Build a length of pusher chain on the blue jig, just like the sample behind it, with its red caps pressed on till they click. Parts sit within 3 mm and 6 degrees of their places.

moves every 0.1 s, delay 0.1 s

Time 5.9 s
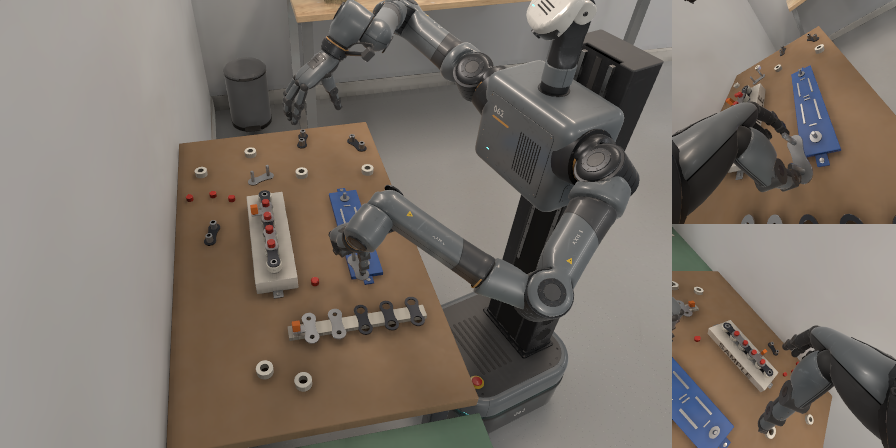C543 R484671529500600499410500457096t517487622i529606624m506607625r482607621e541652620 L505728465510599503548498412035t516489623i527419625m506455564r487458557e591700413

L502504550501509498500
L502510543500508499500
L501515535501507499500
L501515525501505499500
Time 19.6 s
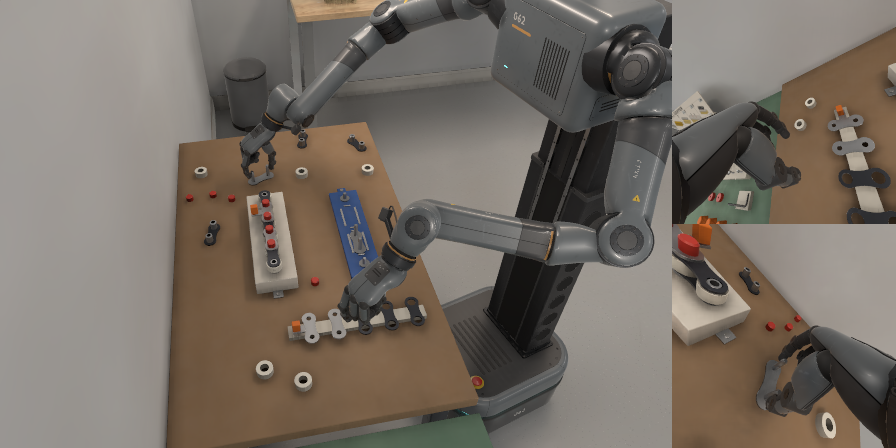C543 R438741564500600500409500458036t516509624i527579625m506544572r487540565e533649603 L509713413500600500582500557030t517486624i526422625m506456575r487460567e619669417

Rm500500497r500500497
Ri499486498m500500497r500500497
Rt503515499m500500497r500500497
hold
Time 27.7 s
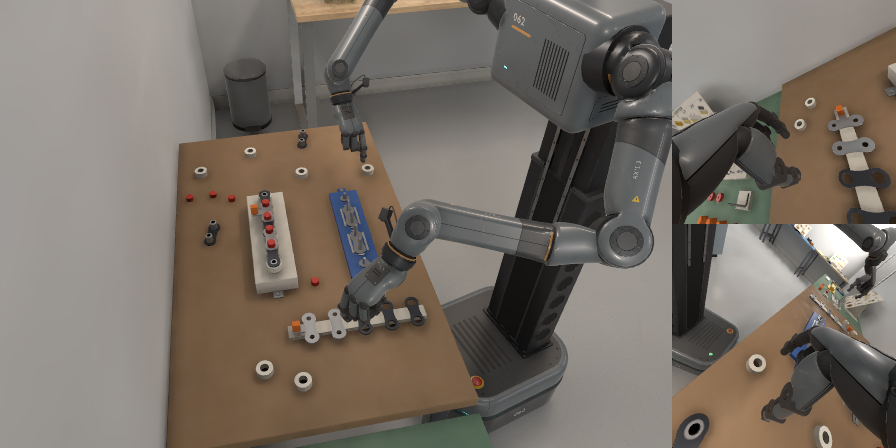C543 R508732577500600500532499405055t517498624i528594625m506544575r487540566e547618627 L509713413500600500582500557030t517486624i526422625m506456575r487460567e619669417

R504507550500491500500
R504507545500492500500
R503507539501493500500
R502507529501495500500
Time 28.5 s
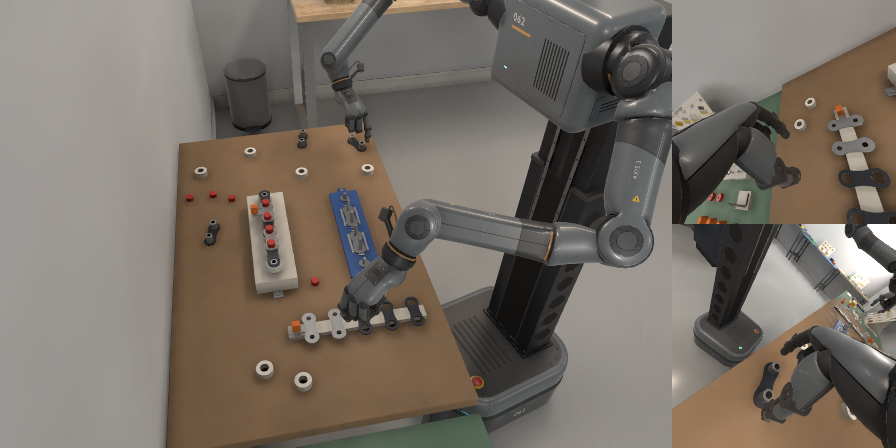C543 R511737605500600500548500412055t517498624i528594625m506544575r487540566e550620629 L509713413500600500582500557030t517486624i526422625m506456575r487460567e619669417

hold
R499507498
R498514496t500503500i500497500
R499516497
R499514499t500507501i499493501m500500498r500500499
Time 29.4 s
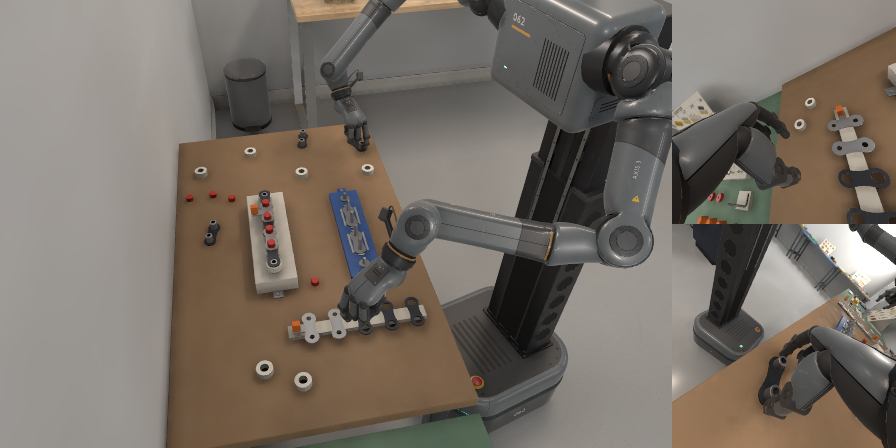C543 R510744604500600500547500412044t517505624i527587625m506544575r487540567e549627628 L509713413500600500582500557030t517486624i526422625m506456575r487460567e619669417

Rt500501500r500500499
R500498499t500508500i499490500m500500497r500500497
R499489495t501516499i499486499
R498479487500502500500t501517499i499486499m500500497r500500497
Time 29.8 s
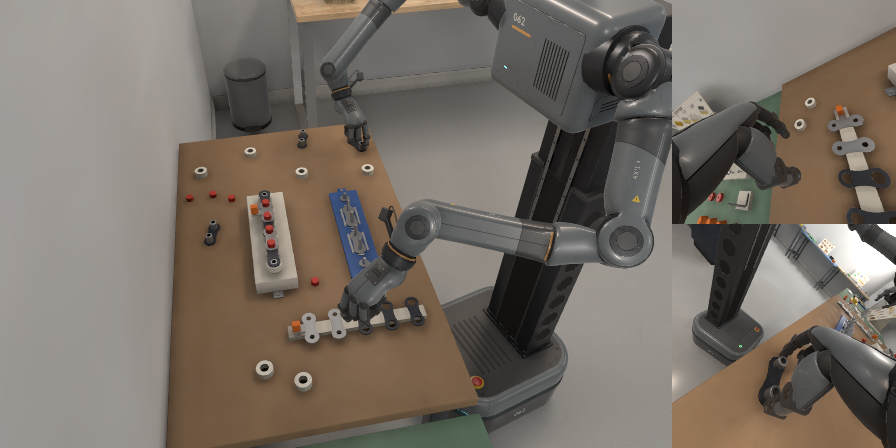C543 R510744604500600500547500412043t517505624i527585625m506544574r487540566e549627628 L509713413500600500582500557030t517486624i526422625m506456575r487460567e619669417

R496477472500505500500t502517499i499485498m500500497r500500497
R495480457500507500500m500500497r500500497e495483498
R494484448499509500500i499484499m500500497r500500497
R493487446499509500500m500500497r500500497
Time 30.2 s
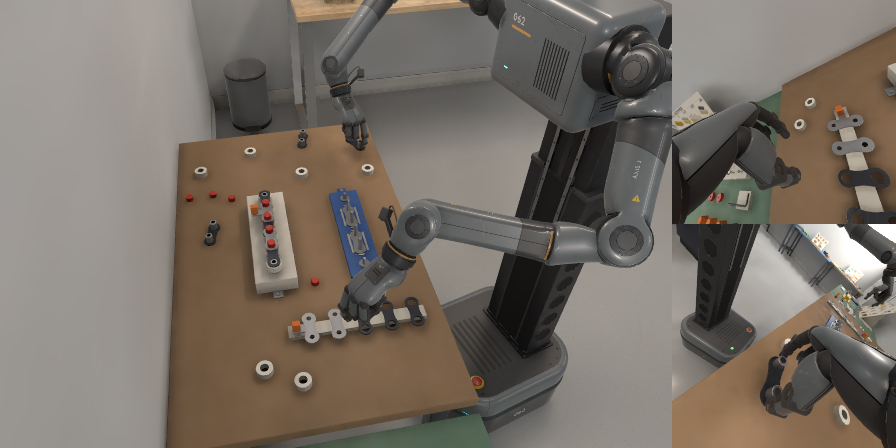C543 R509736592500600500541500409040t516507624i527585625m506544570r487540562e549620628 L509713413500600500582500557030t517486624i526422625m506456575r487460567e619669417

R493490446500509500500
R493490446500509500500m500500497r500501497
R494490446499510500500
R494490446499510501500t504515499m500500497
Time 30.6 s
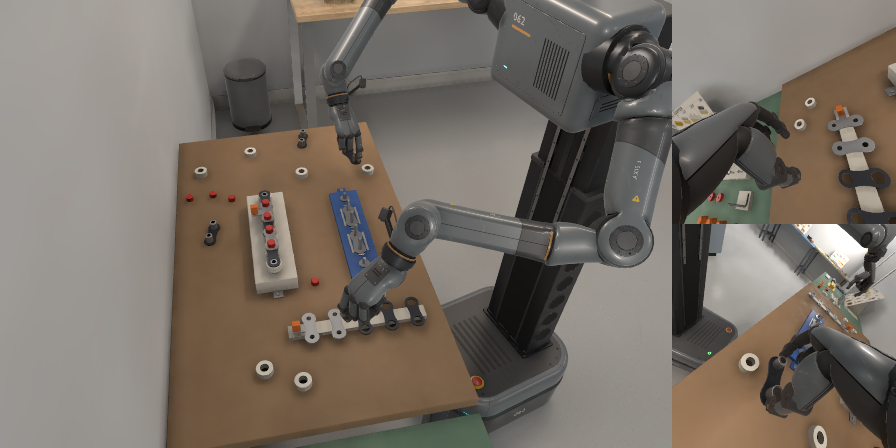C543 R505731569501600501528500404040t516508624i527585625m506544567r487541559e546620626 L509713413500600500582500557030t517486624i526422625m506456575r487460567e619669417

R494492445500509501500m500501498r500501499e487509489
R493493447500509500500e484509486
R493495450499509500500
R495498457499508501500
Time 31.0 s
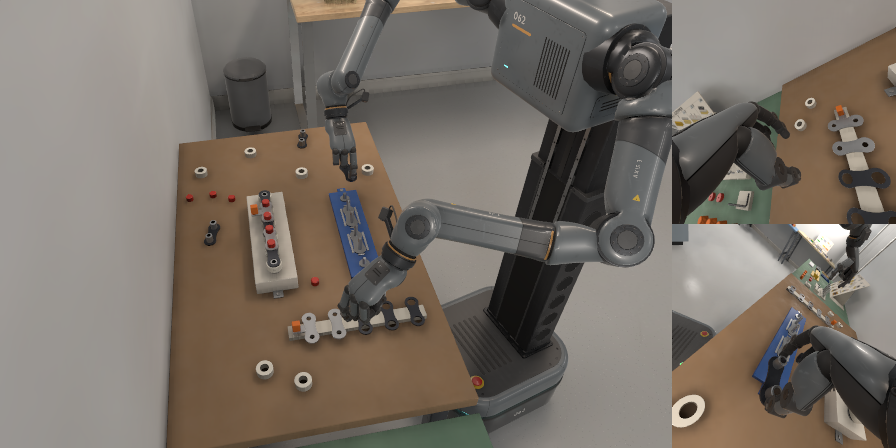C543 R502727545501600500514500401041t517507624i527585625m506545564r487542557e540624622 L509713413500600500582500557030t517486624i526422625m506456575r487460567e619668417

R497500468500506501500
R498501479500504500500
R499501490
hold
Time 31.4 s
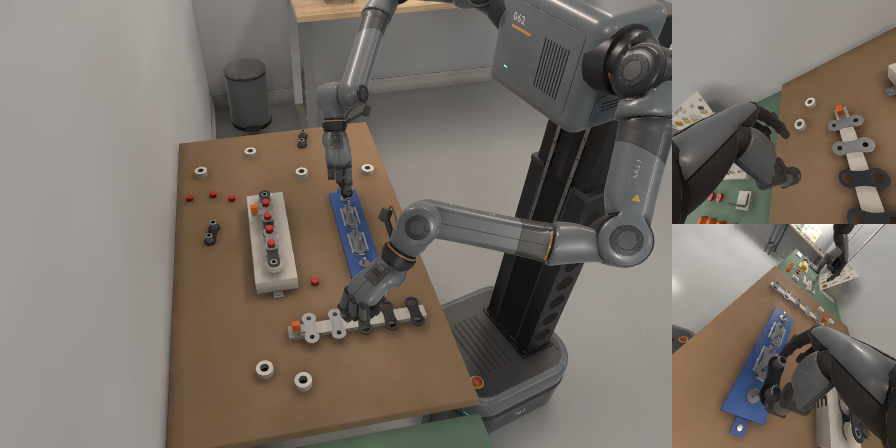C543 R500727530501600500505500400041t517507624i527585625m506545564r487542557e535629617 L509713413500600500582500557030t517486624i526422625m506456575r487460567e619668417

R500500500
hold
hold
R502503501500502501500
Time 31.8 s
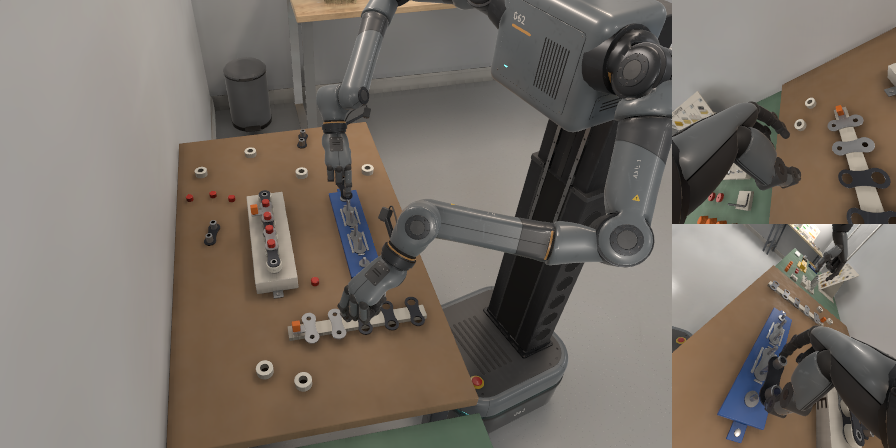C543 R500727530501600500505500400041t517507624i527585625m506545564r487542557e535629616 L509713413500600500582500557030t517486624i526422625m506456575r487460567e619668417

R504506502499504500500
R504508502499503500500
R502509501500502500500
R501512500
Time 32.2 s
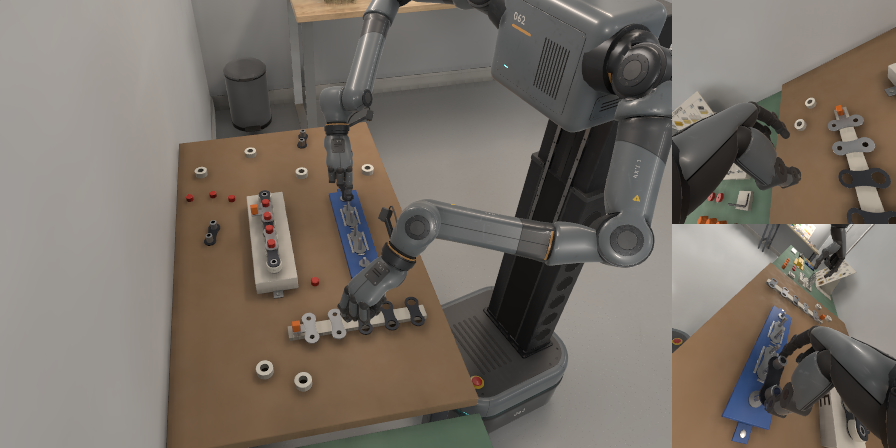C543 R501729530500600499501499400041t517507624i527585625m506545564r487542557e536630617 L509713413500600500582500557030t517486624i526422625m506456575r487460567e619668417

R500514500t501516500m500500499r500501499
R501515500
R501515500
R500513500
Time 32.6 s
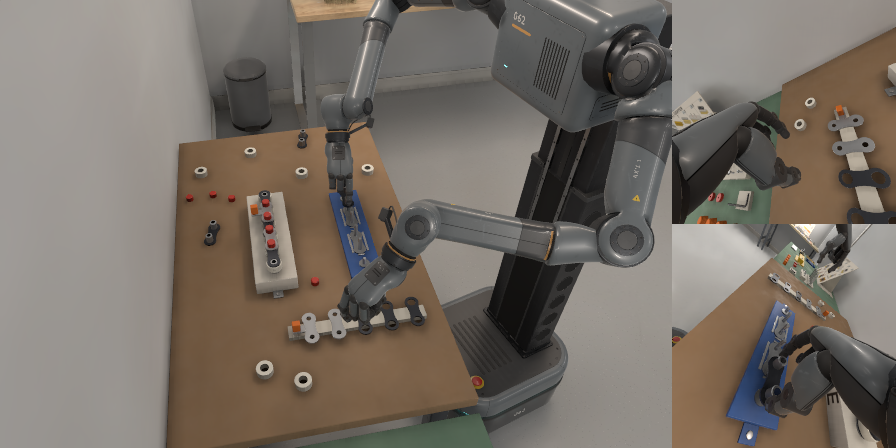C543 R501735530501600499500499400041t516507624i527585625m506545563r486543556e536634615 L509713413500600500582500557030t517486624i526422625m506456575r487460567e619668417

R500510500
R500505500
hold
hold
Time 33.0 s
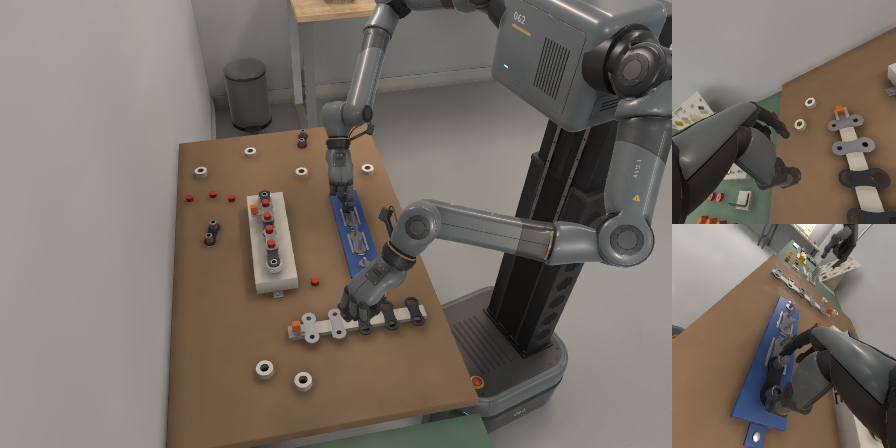C543 R501740530501600499500499400041t516507624i527585625m506545563r486543556e536637614 L509713413500600500582500557030t517486624i526422625m506456575r487460567e619668417

Rt501508500i499492500
R500499500t499500500i500499500
Rt500499500i500501500
Rt500498500i500501500
Rt500498500i500502500
R500498500t500498500i500502500
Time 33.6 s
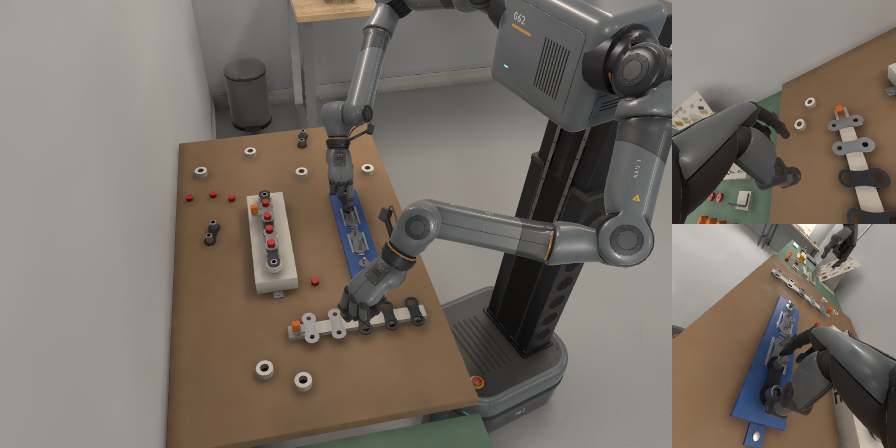C543 R501740530500600499500499400044t515505624i527587625m506545563r486543556e536637614 L509713413500600500582500557030t517486624i526422625m506456575r487460567e619668417

R500488500t500497500i500503500
R499478502t501497500i501504500m500499504r500499503
R496474510500500501500t501496500i500505500m500498507r500499505
R492477521500501502500t501496500m500498507r500499505
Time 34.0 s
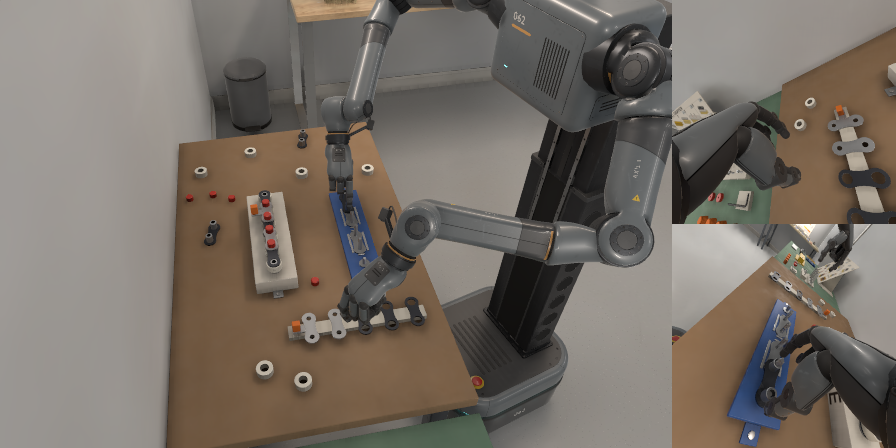C543 R501735530500600499500499400048t516502624i528590625m506544564r486543557e536634616 L509713413500600500582500557030t517486624i526422625m506456575r487460567e619668417

R487485534499502503500m500500506r500499505
R482494544499502504500i500501500m500501505r500499505
R480500549500502504500m500501504r500499505
R479504549500503504500e508490508
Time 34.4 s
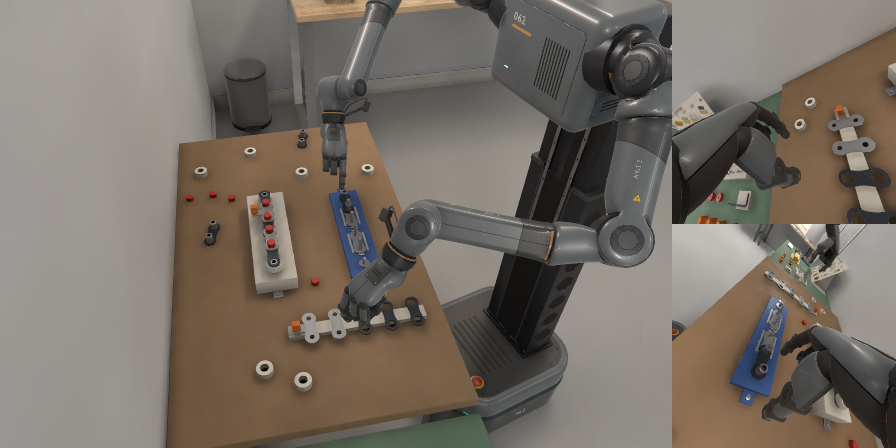C543 R495728544495600499498499400053t516499624i528594625m506543572r487541563e540624622 L509713413500600500582500557030t517486624i526422625m506456575r487460567e619668417

R480505549500503504500
R480505549500502504500
R480505550500502504500
R480506550500503504500
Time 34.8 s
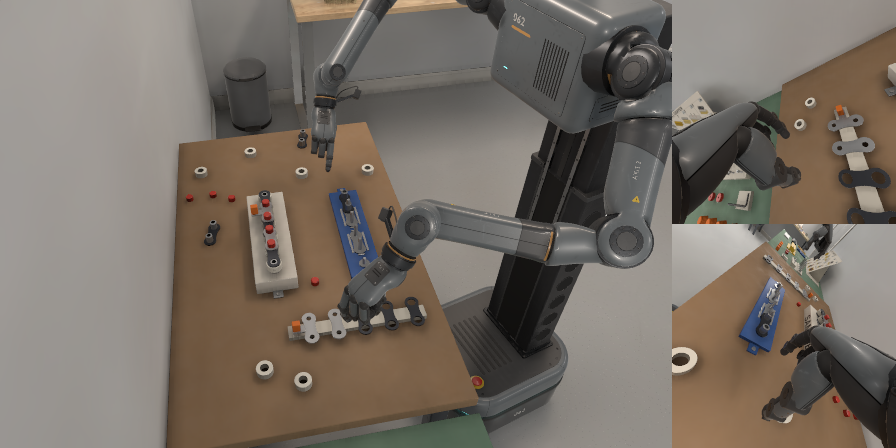C543 R486730565489599499494498400054t516498624i528594625m506544575r487541567e545622626 L509713413500600500582500557030t517486624i526422625m506456575r487460567e619669417

R480506549500503505500
R480506549500502505500
R480506549500502504500
R481506547501503504500e501514498
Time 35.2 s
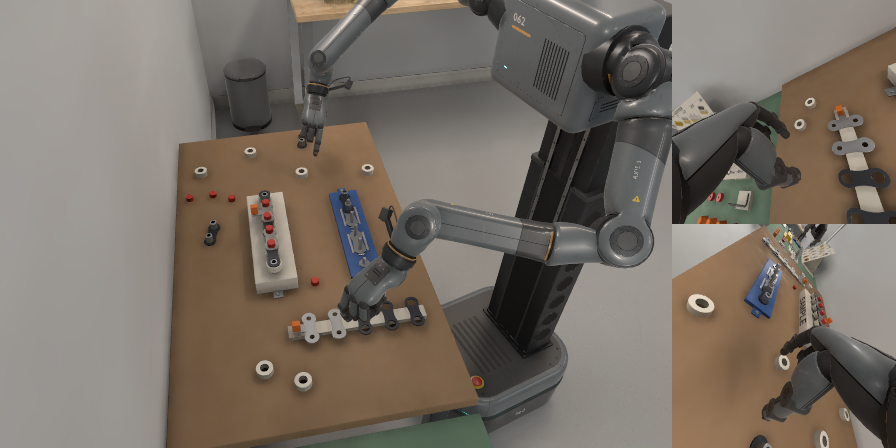C543 R477732587482598499490497401054t516498624i528594625m506544575r487541567e548626628 L509713413500600500582500557030t517486624i526422625m506456575r487460567e619669417

R483507543501503504500e499514496
R484508537500502504500e499517494
R489508528500502503500e497515494
R493506519e498511495
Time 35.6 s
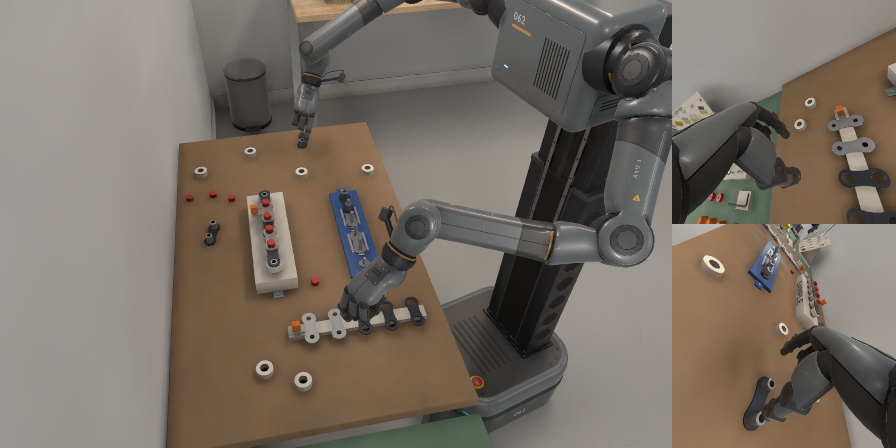C543 R470735606476597500486496401054t516498624i528594625m506544575r487541567e548633626 L509713413500600500582500557030t517486624i526422625m506456575r487460567e619669417

R497503509
hold
L501499500
R500500500
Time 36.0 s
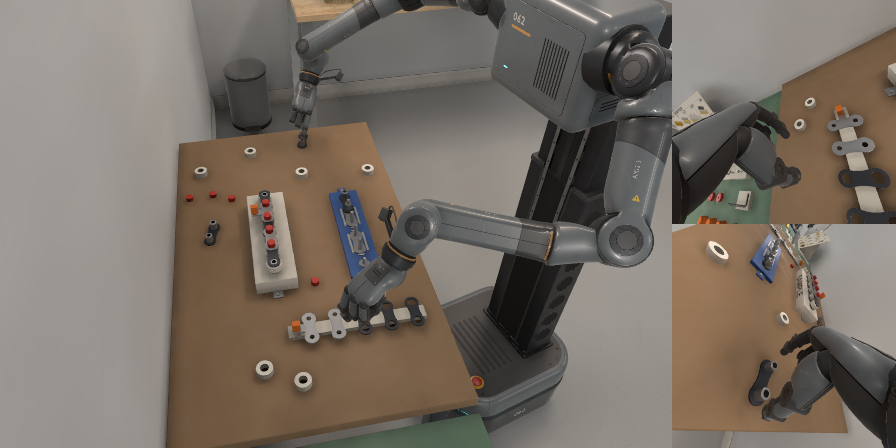C543 R468737612475597500485496401054t516498624i528594625m506544575r487541567e548636625 L509713413500600500582500557030t517486624i526422625m506456575r487460567e619669417

hold
R499502500
R498507499500501501500
R497513498t500501500i500498500
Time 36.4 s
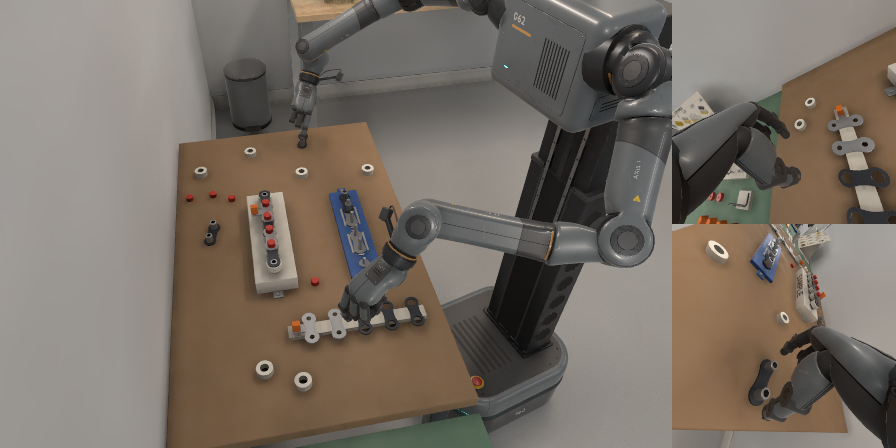C543 R468737612475597500485497401054t516498624i528594625m506544575r487541567e547636624 L509713413500600500582500557030t517486624i526422625m506456575r487460567e619669417

R498514499i500499500
R499513500t501505501i500495501m500500499r500500499
R499508500t500503500i500497500m500500501r500499500
R500503500t500508499i499492499 L500500500
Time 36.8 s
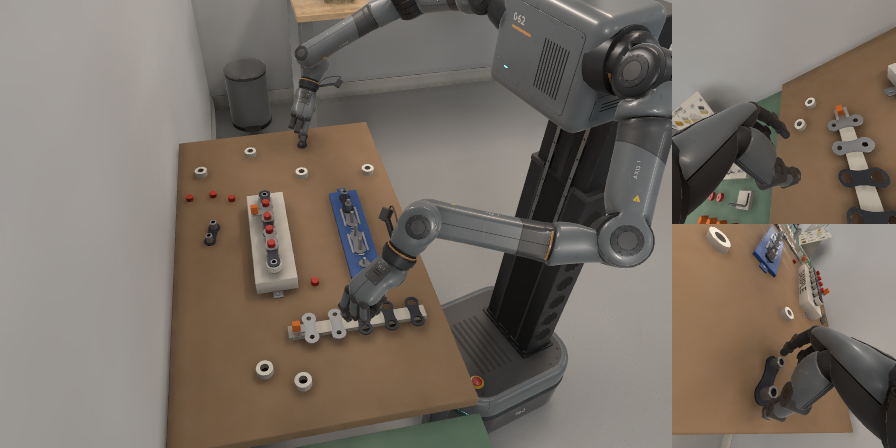C543 R467743611474597500484496401051t517500624i528592625m506544574r487541566e546642621 L509713413500600500582500557030t517486624i526422625m506456575r487460567e619669417

R501501500t500508499i499492499m500500501r500500501
Rt500499500i500501500
Rt500503501i500497501m500500498r500501499
R500498499t501509500i500490500m500500497r500500497
